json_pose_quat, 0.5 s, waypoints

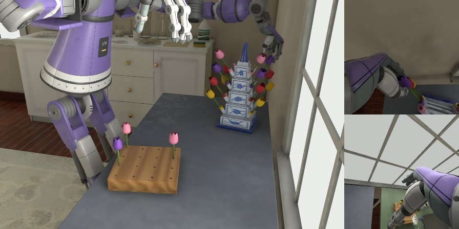R 538 -430 526, 0 0 -100, 97 -26 0, 96, tips 15 -12 123, 21 106 124, 4 106 125, -13 107 122. L 558 459 285, -11 -22 -97, -74 -63 22, 21, tips 15 -28 124, 24 -65 126, 6 -64 125, -10 -40 64. Base. Camera 836 -944 622, -43 81 -40, 88 47 1
{"right": {"position": [0.538, -0.430, 0.526], "rotation": [0.002, 0.793, 0.609, 0.000], "gripper": 0.096, "thumb": [0.015, -0.012, 0.123], "index": [0.021, 0.106, 0.124], "middle": [0.004, 0.106, 0.125], "ring": [-0.013, 0.107, 0.122]}, "left": {"position": [0.558, 0.459, 0.285], "rotation": [0.122, 0.903, -0.411, -0.004], "gripper": 0.021, "thumb": [0.015, -0.028, 0.124], "index": [0.024, -0.065, 0.126], "middle": [0.006, -0.064, 0.125], "ring": [-0.010, -0.040, 0.064]}, "base": [0.000, 0.000, 0.000]}

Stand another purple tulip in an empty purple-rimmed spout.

{"left": {"position": [0.555, 0.456, 0.279], "rotation": [0.121, 0.904, -0.411, -0.003], "gripper": 0.020, "thumb": [0.014, -0.029, 0.124], "index": [0.024, -0.064, 0.125]}}
